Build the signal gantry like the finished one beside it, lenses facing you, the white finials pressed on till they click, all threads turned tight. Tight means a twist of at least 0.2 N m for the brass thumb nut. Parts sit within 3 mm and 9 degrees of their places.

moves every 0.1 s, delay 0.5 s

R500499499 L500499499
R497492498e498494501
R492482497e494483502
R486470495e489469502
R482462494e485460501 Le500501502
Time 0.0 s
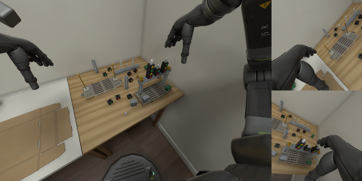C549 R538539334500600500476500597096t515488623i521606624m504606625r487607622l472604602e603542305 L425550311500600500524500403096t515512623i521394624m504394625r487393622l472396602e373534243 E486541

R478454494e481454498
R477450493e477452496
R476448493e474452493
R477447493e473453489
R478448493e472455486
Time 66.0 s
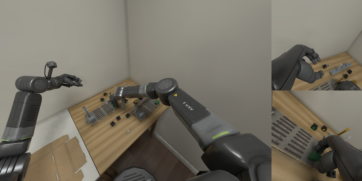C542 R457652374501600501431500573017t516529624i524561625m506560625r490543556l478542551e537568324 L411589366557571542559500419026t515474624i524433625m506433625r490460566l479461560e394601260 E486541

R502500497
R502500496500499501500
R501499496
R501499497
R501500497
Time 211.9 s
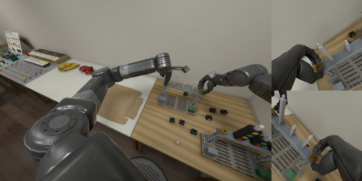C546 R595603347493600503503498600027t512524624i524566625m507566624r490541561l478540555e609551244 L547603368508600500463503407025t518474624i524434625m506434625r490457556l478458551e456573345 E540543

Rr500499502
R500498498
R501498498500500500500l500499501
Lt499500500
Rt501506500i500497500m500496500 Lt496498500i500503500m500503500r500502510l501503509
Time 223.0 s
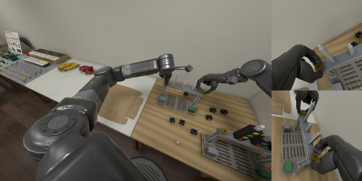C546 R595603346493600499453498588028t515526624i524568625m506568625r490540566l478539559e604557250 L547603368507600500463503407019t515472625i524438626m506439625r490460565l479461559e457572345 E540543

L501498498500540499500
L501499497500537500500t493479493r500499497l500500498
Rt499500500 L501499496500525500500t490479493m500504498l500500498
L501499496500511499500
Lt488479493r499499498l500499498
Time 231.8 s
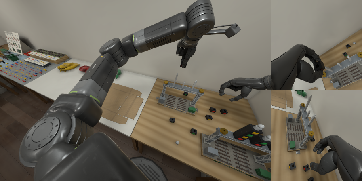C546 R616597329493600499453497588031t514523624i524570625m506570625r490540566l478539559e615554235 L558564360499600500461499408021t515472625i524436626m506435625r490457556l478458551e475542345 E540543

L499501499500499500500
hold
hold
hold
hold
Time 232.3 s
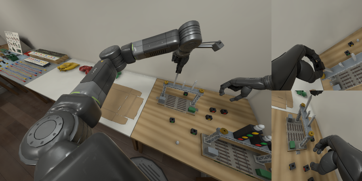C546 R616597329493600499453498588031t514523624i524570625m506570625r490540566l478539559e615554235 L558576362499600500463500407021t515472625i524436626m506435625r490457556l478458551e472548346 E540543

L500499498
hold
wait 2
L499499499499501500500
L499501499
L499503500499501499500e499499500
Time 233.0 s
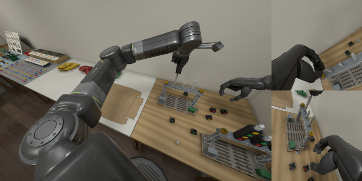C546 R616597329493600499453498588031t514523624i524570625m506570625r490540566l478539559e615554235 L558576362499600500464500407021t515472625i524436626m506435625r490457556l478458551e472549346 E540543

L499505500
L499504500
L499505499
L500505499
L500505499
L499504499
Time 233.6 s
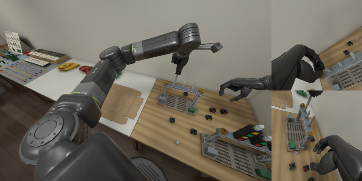C546 R616597329493600499453498588031t514523624i524570625m506570625r490540566l478539559e615555235 L558578362500600499462499407021t515472625i524436626m506435625r490457556l478458551e472549346 E540543

L499502499
hold
hold
L500501499
L500514499
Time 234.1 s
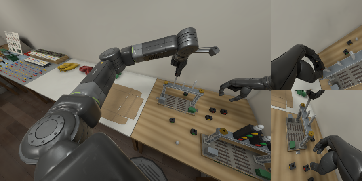C546 R616598329493600499453498588031t514523624i524570625m506570625r490540566l478539559e615555235 L558581362500600499462499407021t515472625i524436626m506435625r490457556l478458551e471551347 E540543

L500528499
L499534499
L499531499
L499527499
L499521498
L500515499500500500500e500505500
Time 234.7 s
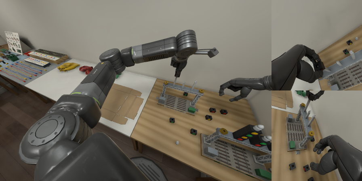C546 R616598329493600499453498588031t514523624i524570625m506570625r490540566l478539559e615555235 L558584363500600499462499407021t515472625i524436626m506435625r490457556l478458551e471552347 E540543

L500511499e500502500
L499506499
hold
hold
hold
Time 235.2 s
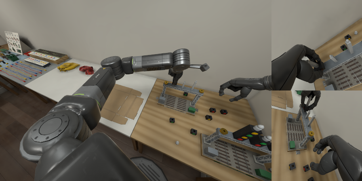C546 R616598329493600499453498588031t514523624i524570625m506570625r490540566l478539559e615555235 L558599362500600499462499407021t515472625i524436626m506435625r490457556l478458551e469560346 E540543

L500500499
Re498508502
Re497516503
Re495521504
Re494520505
Re493519506
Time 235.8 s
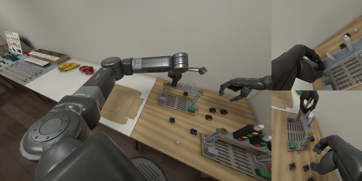C546 R616597329493600499453498588031t514523624i524570625m506570625r490540566l478539559e615554235 L558602362500600499462499407021t515472625i524436626m506435625r490457556l478458551e469561346 E540543

Re492519507
Re491518508
Re489518509
Re489516510
Re487516511
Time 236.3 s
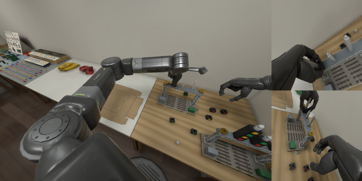C546 R616597329492600499453497588031t514523624i524570625m506570625r490540566l478539559e614561236 L558602362500600499462499407021t515472625i524436626m506435625r490457556l478458551e469561346 E540543

Re487514511
Re486513512
R500498499e486511512
Re489507509
Lt503480494i498512496
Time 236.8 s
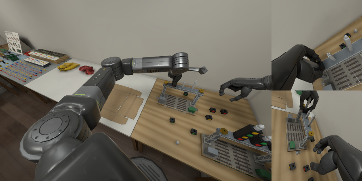C546 R616597329492600499453497588031t514523624i524570625m506570625r490540566l478539559e609571240 L558602362500600499462499407021t515472625i524436626m506435625r490457556l478458551e469561346 E540543

hold
hold
R499488498504502501500 Lt502489497i499507498m500505498
R499476497507504502500 L499499499t500499500i500501500m500501500
R498464494510507502500 Lt500501500i500499500m500499500
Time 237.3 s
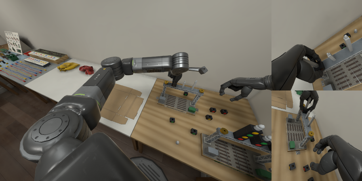C546 R616597329492600499453497588031t514523624i524570625m506570625r490540566l478539559e603577245 L558602362500600499462499407021t515472625i524436626m506435625r490457556l478458551e469560346 E540543

R497458491512508502500 Lt500501500i500498500m500498500
R493453485514509503500 Lt500501500i500498500m500498500
R489452479515509503500 L500497499t500502500i500497500m500497500
R485454473515510503500 L500487499t500505500i500494500m500494500r500502502l500501501
R483457469515510504500 L499475500t500504500m500496500r500502506l501502505
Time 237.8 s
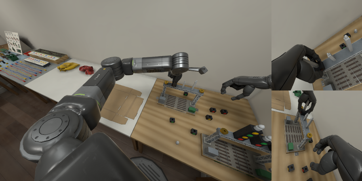C546 R616593329491600504456493589031t514523624i524570625m506570625r490540566l478539559e603578243 L558602362500600499462499407023t515473625i524436626m506435625r490457556l478458551e469561346 E540543

R480459466515510504500 L494463503r500500505l500501503
R479462464515509504500 L486459509r500500503l501502505
R478463463515509503500e496517487 L473468521r500500502l500500503
R477465462515509503500 L464483533r500500502
R475470460515510504500 L469494545t500499500r500500502l500500502e472496501
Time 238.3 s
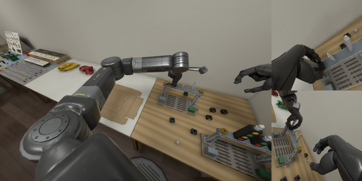C546 R612570322490595529471469591031t514523624i524570625m506570625r490540566l478539559e606585235 L558600362500600498462498407030t515476625i524431626m506430625r490458556l478458551e469560346 E540543

R474477458515510504500 L483499551r500500502e488498500
R475486458514509503500 L504504553r500500502e512499500
R479494464511507502500 L519511548r500500502l501500501e529502499
R487498477507504502500 L522524536
L515531520r500501501l501501501
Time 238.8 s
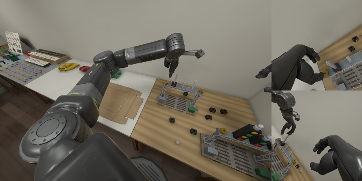C546 R601550305492583556489444582031t514523624i524570625m506570625r490540566l478539559e606594227 L548585371500600499462499407036t515479625i524428626m506428625r490459563l478460557e461554348 E540543

L507525508
hold
hold
R499499498
hold
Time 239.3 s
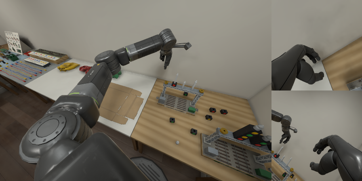C546 R591543287497568573504427568031t514523624i524570625m506570625r490540566l478539559e602603220 L550590395500600498462498407035t515478625i524428626m506428625r490459565l479460559e466554347 E540543

hold
hold
R501499499 L500500499
hold
L500499499
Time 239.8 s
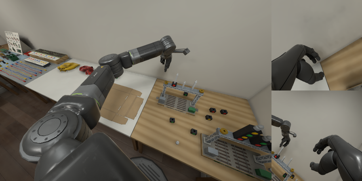C546 R591543287497568573504427568031t514523624i524570625m506570625r490540566l478539559e602603220 L551596397500600499462499407035t515478625i524428626m506428625r490460566l479461560e468557347 E540543

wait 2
B500500497
B500500490
B500500478
B500500466
B501501453
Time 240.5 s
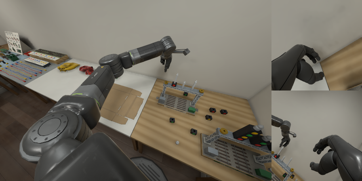C546 R591543287497568573504427568031t514523624i524570625m506570625r490540566l478539559e602603220 L552597397500600499462499407035t515478625i524428626m506428625r490460566l479461560e468557347 E540543

B501501444
B501501435
B501500429
B501501422
B501501419
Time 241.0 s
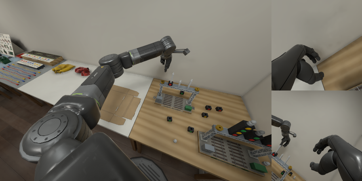C546 R591543287497568573504427568031t514523624i524570625m506570625r490540566l478539559e602603220 L552597397500600499462499407035t515478625i524428626m506428625r490460566l479461560e469557347 E540543

B501501419
B502501418
B502501421
B501501424
B501500431
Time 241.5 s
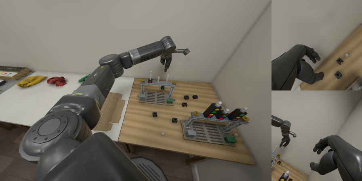C546 R591543287497568573504427568031t514523624i524570625m506570625r490540566l478539559e602603220 L552597397500600498462499407035t515478625i524428626m506428625r490460566l479461560e468557347 E540543

R499499498 B501500438
B501501446
B500501457
B500500467
B500500480
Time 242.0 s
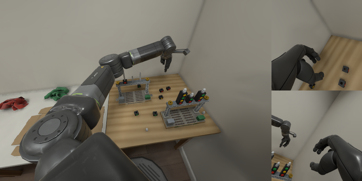C546 R591544287497568573504427568031t514523624i524570625m506570625r490540566l478539559e602603220 L552597397500600498462498407035t515478625i524428626m506428625r490460566l479461560e468557347 E540543

B500500491
hold
hold
hold
hold
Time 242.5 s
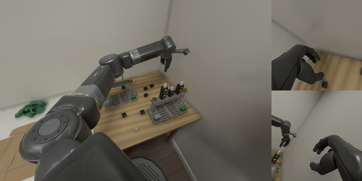C546 R591544287497568573504427568031t514523624i524570625m506570625r490540566l478539559e602604220 L552597397500600499462499407035t515478625i524428626m506428625r490460566l479461560e469557347 E540543

L503507494499506497500t500502500i499499500m500498500
L507515489499513494500t500508500i499493500m500493500
L509520486498517492500t500508500i500492500m500492500
L510520486498517492500
L510520486498517492500
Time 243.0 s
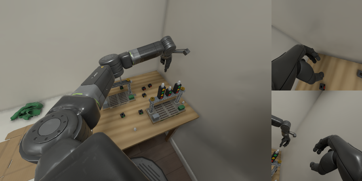C546 R591544287497568573504427568031t514523624i524570625m506570625r490540566l478539559e602604220 L552597397500600499462499407035t515478625i524428626m506428625r490460566l479461560e469557347 E540543

L510520485498517492500
L510521485498518491500
L511521485498518491500
L511519486498517492500
L512518484497517492500
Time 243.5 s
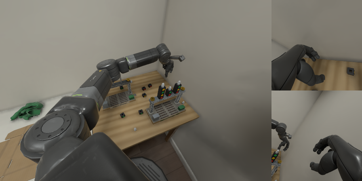C546 R591544287497568573504427568031t514523624i524570625m506570625r490540566l478539559e602604220 L556605392509599495442501419050t515486625i524420626m506420625r490460566l479461560e464563347 E540543

L512517483498517492500
L512517483498517492500
L512518484498517492500
L510519487498516492500
L508521491499513494500
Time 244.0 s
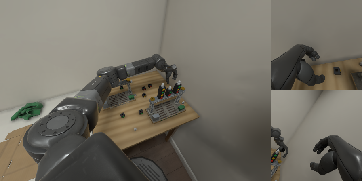C546 R591544287497568573504427568031t514523624i524570625m506570625r490540566l478539559e602604220 L562616385521597486420509440051t515486625i524420626m506420625r490460566l479461560e461572345 E540543

L506521494499508497500m500497500
L505514496m500495500
L504506498500502501500
L504501498m500494500
Lm500493500
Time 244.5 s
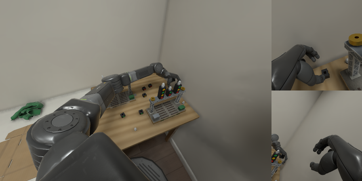C546 R591543287497568573503427568031t514523624i524570625m506570625r490540566l478539559e602604220 L568625378529592476409520464050t515486625i524420626m506423625r490460566l479461560e465582342 E540543

hold
L505505498499502503500t500494500i500506500m500504500e509496501
L505513498499504503500e514499499
L505520498i500506500m500505500e517503496
L504521498500503502500t500495499i500506499m500505500
L503518498t500495499i500507499m499504500
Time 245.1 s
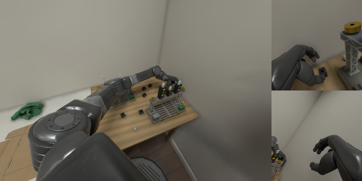C546 R591543287497568573504427568031t514523624i524570625m506570625r490540566l478539559e602604220 L569630377532591475408523468050t515486625i524420626m507423625r490460566l479461560e467586340 E540543

L502514498t500495500i500506500m499504501
L501507499i500504500m500504500
L500502499t500500501i500504500m500505500
Lt499502500i500505500m500499500
L499501499t499499500i499500500m500501500
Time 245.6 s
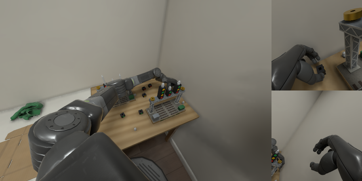C546 R591544287497568573504427568031t514523624i524570625m506570625r490540566l478539559e602604220 L569636377531591474407523471035t515480625i524427626m507432625r490460566l479461560e470588339 E540543

Lt500491498i499502499m500504498r500500499l500499499
Lt501483496i499506498m500508497r500500497l500500498
Lt501478494i499509497m499510496l501500497
Lm499510496r500500497l501500497
Li499510498m499511496r500500497
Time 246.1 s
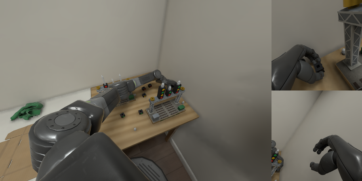C546 R591544287497568573504427568031t514523624i524570625m506570625r490540566l478539559e602604220 L570640377530592473407522472026t516477625i524434626m506437626r490460566l479461560e473589337 E540543

L499498499r500500497l500500497
L499488499r500500497
L498475500t500483495i499508497m500509496r500500497l500500498
L493461505t500486497i499506498m500508497r500499497l500499498
L487454509
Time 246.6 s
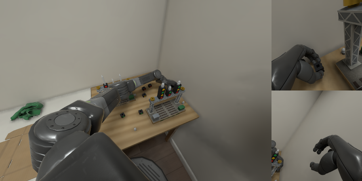C546 R591544287497568573504427568031t514523624i524570625m506570625r490540566l478539559e602604220 L569641376529592473406522472023t516474624i524434625m506437625r490460563l479461557e473589337 E540543

L482450514l500499498e485475513
L479448516t501485496i499505499m499507497r499499499l500499499
L477447519
L476448519
L476449520r500499499l500499499
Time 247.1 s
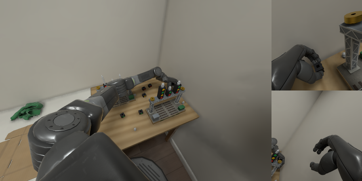C546 R591544287497568573504427568031t514523624i524570625m506570625r490540566l478539559e602604220 L568632377529592473406521472023t515475624i524435625m506437625r490460558l479461553e469586339 E540543

L476450518
L478452517
L482460513
L489474508
hold
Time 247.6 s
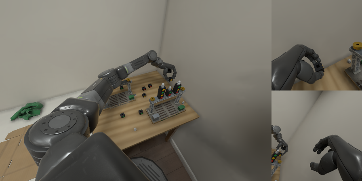C546 R591544287497568573504427568031t514523624i524570625m506570625r490540566l478539559e602604220 L558607386529592473406521472024t515475624i523435625m506437625r490459557l478459552e462574345 E540543

L500498499
hold
hold
B499501505
B496503518
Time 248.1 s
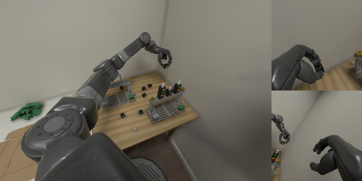C546 R591544287497568573504427568031t514523624i524570625m506570625r490540566l478539559e602604220 L548586394529592473406521472024t515475624i523435625m506437625r490458556l478458551e460564347 E540543

B492506536
L497498499500500500500 B488508552
B486509561
B486510564
L500499499 B488509556
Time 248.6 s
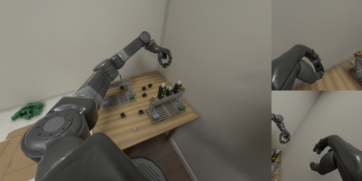C546 R591544287496568573504427568031t514523624i524570625m506570625r490540566l478539559e601604219 L548586394529592473406521472024t515475624i523435625m506437625r490458556l478458551e461564347 E540543

B491506541
B495503523
hold
hold
hold
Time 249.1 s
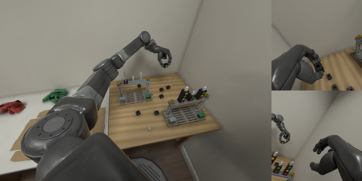C546 R591543287497568573503427568031t514523624i524570625m506570625r490540566l478539559e603604218 L548585394529592473406521472024t515475624i523435625m506437625r490458556l478458551e464564348 E540543

hold
hold
hold
hold
hold
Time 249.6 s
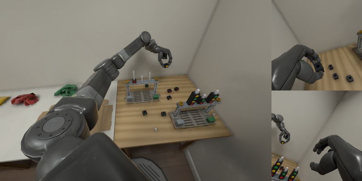C546 R591544287497568573504427568031t514523624i524570625m506570625r490540566l478539559e601604220 L548586394528592473406521472024t515475624i523435625m506437625r490458556l478458551e460564347 E540543

L499487498
L495476497
L482470493500503500500
L466474487500505500500
L453477483500506500500
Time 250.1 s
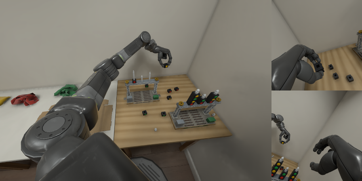C546 R591544287497568573504427568031t514523624i524570625m506570625r490540566l478539559e602604220 L548586394529592473406521472024t515475624i523435625m506437625r490458556l478458551e461564347 E540543

L447482482500506500500t500484496i500508498m500509497r500499500
L445486481500507500500t501482495m500509496e454499492
L446490480500507500500t501480494i499509497m500510496e455498490
L445492480500507500500e454496487
L445494480499507500500e457497485
